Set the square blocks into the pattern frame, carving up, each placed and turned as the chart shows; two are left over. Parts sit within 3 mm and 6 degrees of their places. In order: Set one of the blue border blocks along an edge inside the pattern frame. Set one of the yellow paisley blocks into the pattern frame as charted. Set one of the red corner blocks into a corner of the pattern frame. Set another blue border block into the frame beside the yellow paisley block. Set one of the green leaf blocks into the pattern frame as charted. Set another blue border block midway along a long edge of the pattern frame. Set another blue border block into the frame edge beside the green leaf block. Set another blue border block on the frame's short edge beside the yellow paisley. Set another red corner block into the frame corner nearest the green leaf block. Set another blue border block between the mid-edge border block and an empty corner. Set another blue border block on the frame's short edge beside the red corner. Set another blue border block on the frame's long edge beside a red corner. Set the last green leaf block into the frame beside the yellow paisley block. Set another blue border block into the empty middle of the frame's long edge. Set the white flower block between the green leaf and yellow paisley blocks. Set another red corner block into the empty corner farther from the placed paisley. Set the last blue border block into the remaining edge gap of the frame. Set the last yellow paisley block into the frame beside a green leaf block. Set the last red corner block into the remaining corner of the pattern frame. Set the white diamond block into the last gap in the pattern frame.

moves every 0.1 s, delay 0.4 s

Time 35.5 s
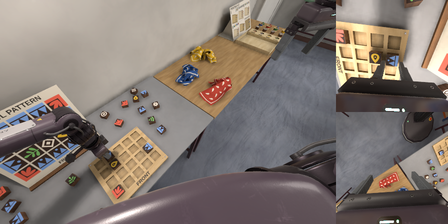C555 R596563344500600500404500472110e594493267 L426665302507600499425506566047e379564250

hold
hold
L501512498501503506500
L502523497502506510500
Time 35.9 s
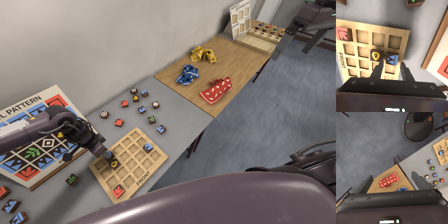C555 R596563344500600500404500472110e594493267 L426664302510599498424509565047e379564249

L503521498501505508500
L501515499501502503500
L500511499
L499507499500500500482
L499503499500500500500
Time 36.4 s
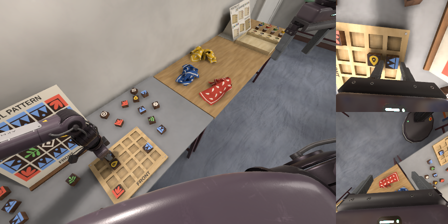C555 R596563344500600500404500472110e594493267 L426671301501600499428502569047e381566252

hold
hold
hold
hold
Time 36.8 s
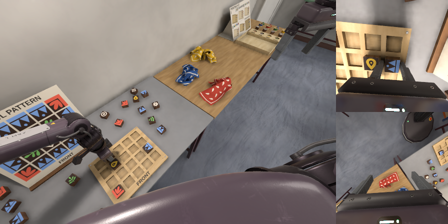C555 R596563344500600500404500472110e594493267 L426675302500600499428500570047e383569254

L500497499
L500489499
L500481499
L500479499
L500481498
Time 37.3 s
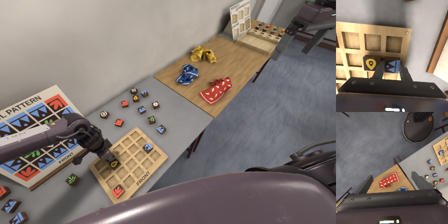C555 R596563344500600500404500472110e594493267 L426675301500600499428500570039e383569254

L499486498
L499492499501500500500e499495500
L500501499e501498502
L500509499e503503504
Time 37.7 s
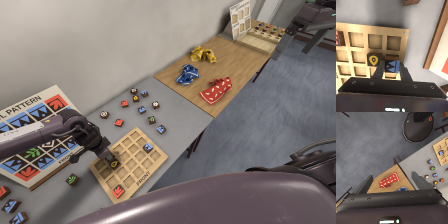C555 R596563344500600500404500472110e594493267 L426669301500600500428500570039e381566253

L499508499
hold
hold
hold
